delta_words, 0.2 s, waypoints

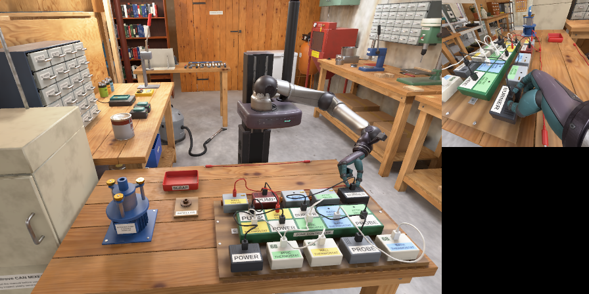R 504 593 843, -2 76 -65, -100 -7 -4, 11, tips 16 29 124, 15 66 126, 6 43 67, -10 42 60, -22 40 54. Base. Camera 670, -1 45 89, 100 1 0

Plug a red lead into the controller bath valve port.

R left 1 up 30 away 22 tipaway 2 cw 2 tipright 2 close 1t499500500i500499500m500500504r500499504l500500503 B500500500
